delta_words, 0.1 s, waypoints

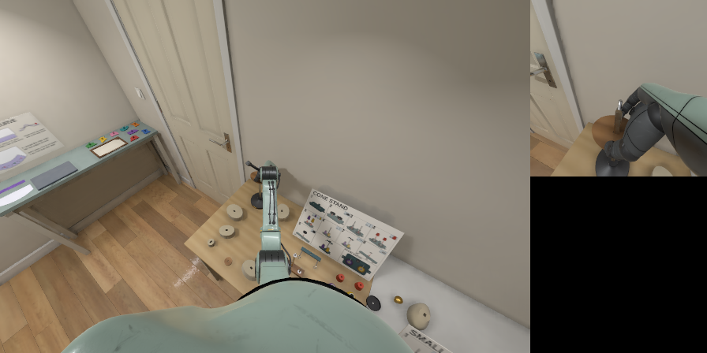R -28 741 684, -42 87 27, 54 0 84, 37, tips 19 18 148, 20 93 150, 8 54 76, -13 51 67. Base. Head 28 48. Camera 991, 0 74 67, 100 0 0

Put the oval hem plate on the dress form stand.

R right 1 down 106 tipaway 0 close 16t500512498i501488498m500500500r500500500 B500500500
